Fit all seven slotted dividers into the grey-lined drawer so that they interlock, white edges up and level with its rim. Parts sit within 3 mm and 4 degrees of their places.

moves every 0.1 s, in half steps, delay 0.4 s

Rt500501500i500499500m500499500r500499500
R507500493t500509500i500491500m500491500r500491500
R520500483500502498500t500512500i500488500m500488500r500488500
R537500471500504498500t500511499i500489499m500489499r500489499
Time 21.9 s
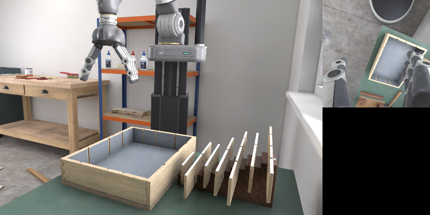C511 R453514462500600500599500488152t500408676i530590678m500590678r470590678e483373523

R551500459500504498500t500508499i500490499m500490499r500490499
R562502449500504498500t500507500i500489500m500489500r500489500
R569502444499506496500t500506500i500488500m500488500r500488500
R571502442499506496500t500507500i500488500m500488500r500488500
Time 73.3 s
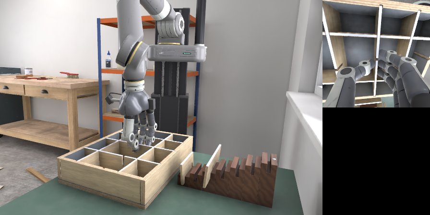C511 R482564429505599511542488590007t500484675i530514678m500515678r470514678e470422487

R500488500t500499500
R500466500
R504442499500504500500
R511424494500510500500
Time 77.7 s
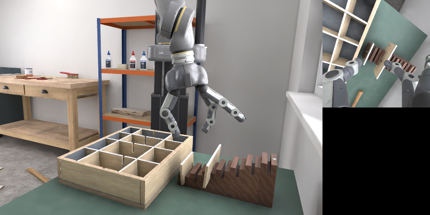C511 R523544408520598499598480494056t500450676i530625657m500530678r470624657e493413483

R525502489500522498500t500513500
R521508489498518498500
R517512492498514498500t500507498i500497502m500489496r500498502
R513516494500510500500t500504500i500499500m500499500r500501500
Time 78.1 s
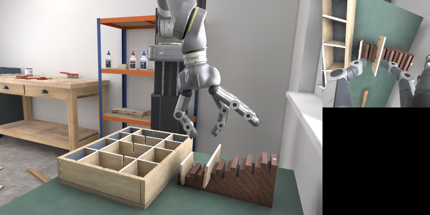C511 R532544403520598494593479470031t500466676i530625657m500520678r470624657e501413481

R512516496500504500500t500506498i500499501m500494498r500500501
R508514497t500511496i500497503m500488495r500494505
R502508498t500502500i500501499m500504501r500500499
hold
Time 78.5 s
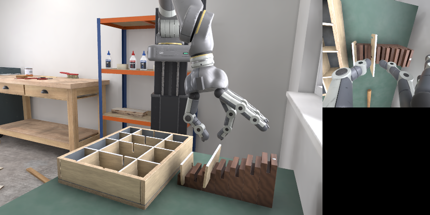C511 R536546401520598491589478459016t500475676i530623658m500514676r470624658e504415480

Rr500507494
R500500500i500502499
Rr500503497
R500508500500502500500t500501500m500498499r500502498
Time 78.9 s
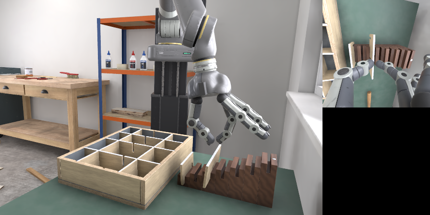C511 R537549401520597491588478459011t500480675i530623658m500515677r470619662e505416480

R500522500t500506498i500497503m500489496r500499501
R500532500t500502500i500499501m500497499r500501499
R500534500t500507497i500497502m500489496r500496503
R500530502t500501500i500501499m500501501r500500499
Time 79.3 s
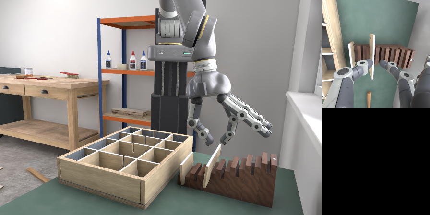C511 R537549401520597491588478459017t500479675i530625656m500519678r470623658e505416480

R500526502t500505498i500498501m500493498r500499500
R500518500t500497502i500502498m500507503r500509492
Rm500507503
Rt500496503m500508503r500509492
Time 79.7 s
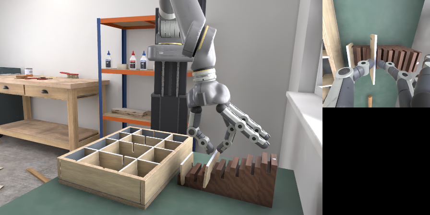C511 R537556401520598491588478458004t500483674i530622659m500510675r470619662e505421478

Rt500498501m500504501r500503497
Rm500501500
R500500500t500506500m500494500
Rm500495500
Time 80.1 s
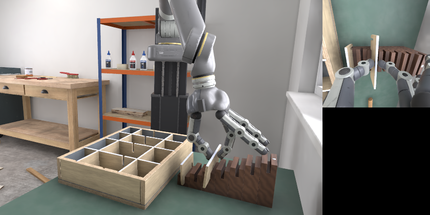C511 R537559401520597491588478458010t500482675i530624658m500515678r470623658e505424477

Rm500495500
Rt500500499m500494500
Rt500499499m500494500r500503497
hold
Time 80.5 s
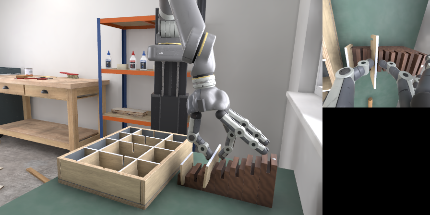C511 R537559401520597491588478458008t500483676i530624657m500514678r470622660e505424477

Rt500513495i500498502m500486493r500501499
Rt500524490i500494505m500473484r500498501
Rt500531484i500493506m500463474r500495504
Rt500529485i500492506m500463475r500493505
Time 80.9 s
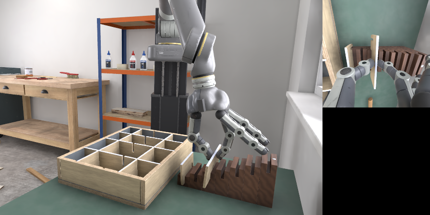C511 R537559401520597491588478458004t500483676i530624657m500510679r470621660e505424477

R502488500i500492506m500462475r500495504
R502468500500500502500i500492506r500497502
R500448500500502502500i500492505r500499500
R497436504500508502500i500492505
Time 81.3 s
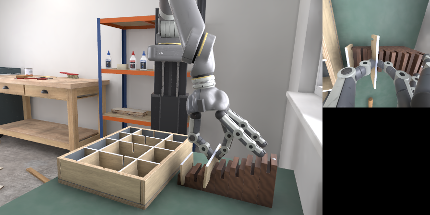C511 R537559401520598491588478458000t500486675i530617663m500509678r470613667e505424477

R484442514500528500500i500492505r500501499
R468466530502558500500i500492505
R455486542502578500500i500492504e534440530
R451494545500586500500
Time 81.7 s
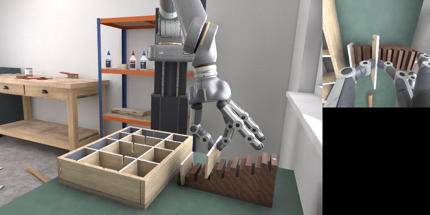C511 R537551401519598490588479457000t500486675i530609669m500509678r470606672e506419479

R451496543500586502500i500496502
R451498543502586502500i500496502
R453500542502586500500
R453500542500586500500
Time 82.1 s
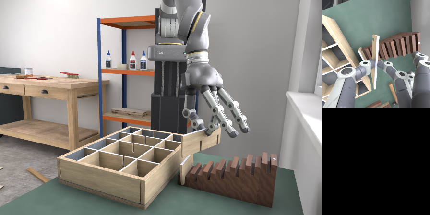C511 R528544409511598482551479417000t500486675i530598675m500509678r470603673e512402486

R453498543500586502500
R455498540500586502500
R455500540502586502500
R455502540502584502500
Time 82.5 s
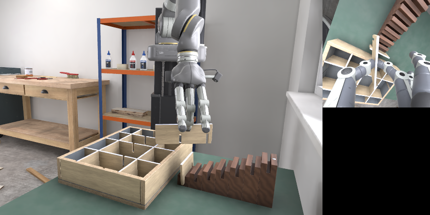C511 R517544418499598479488479403000t500486675i530595676m500509678r470603673e524397491

R455502538502586502500
R455502538502586502500
R454502536502586502500
R455502538502586502500
